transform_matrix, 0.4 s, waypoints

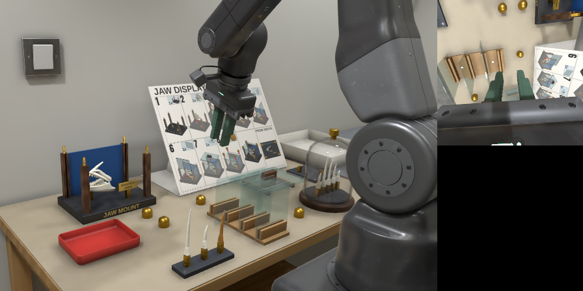R 498 -66 197, 28 -4 -96, 96 0 28, 23. Base. Camera -178 545 436, 72 -64 -27, -66 -75 4
matrix: 0.014 0.959 0.282 0.498 0.999 -0.002 -0.042 -0.066 -0.039 0.282 -0.959 0.197; gripper: 0.023
base: 0.000 0.000 0.000

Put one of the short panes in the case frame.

matrix: 0.006 1.000 0.026 0.423 1.000 -0.005 -0.008 -0.103 -0.008 0.026 -1.000 0.186
